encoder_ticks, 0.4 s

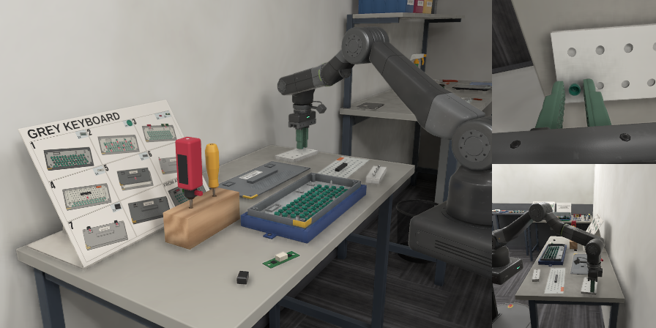R joints 5 68 37 0 75 -14, 766 -130 29, 0 0 -100, -15 99 0, 20. Torso joints 424. Base. Camera -374 1085 448, 74 -61 -28, -64 -77 -2
2107,2816,2474,2047,2902,1889,20,424,0,0,2048

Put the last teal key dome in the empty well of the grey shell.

2107,2819,2467,2047,2906,1890,10,424,0,0,2048
